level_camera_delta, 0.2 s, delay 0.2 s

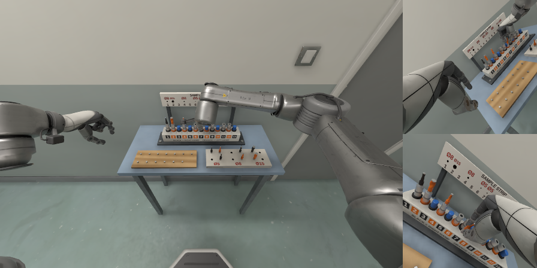R -7 458 540, -1 98 19, -6 -20 98, 1, tips 17 38 134, 18 61 135, 7 49 68, -11 47 60. L -360 364 369, 7 98 19, -33 21 -92, 18, tips 15 -27 134, 17 -75 136, 7 -47 80, -11 -44 71. Base. Head 0 43. Camera 594, 0 69 72, 100 0 0

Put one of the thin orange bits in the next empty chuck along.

R477487543509505501499t500510496i501490497m500500500r500499500 L500500500500500500501t500500500i500500500m500500500r500500500 B500500500 E500499
